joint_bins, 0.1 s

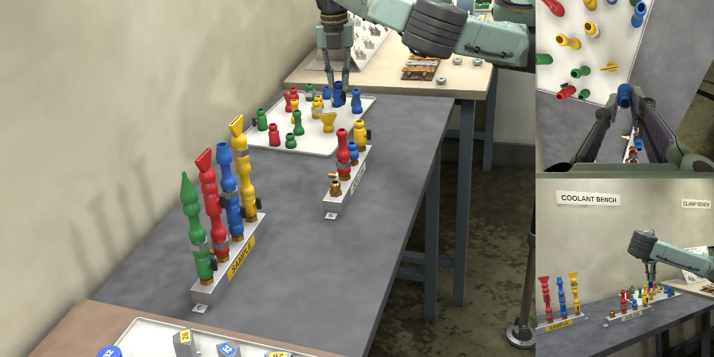R joints -56 111 77 115 65 92 31, 637 -46 138, 0 -1 -100, -100 5 0, 20. Torso joints 617. Base. Camera 540 1376 717, 18 -84 -50, -98 -14 -12

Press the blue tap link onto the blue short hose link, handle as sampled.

116 129 126 127 127 130 122 0 128 128 128 128
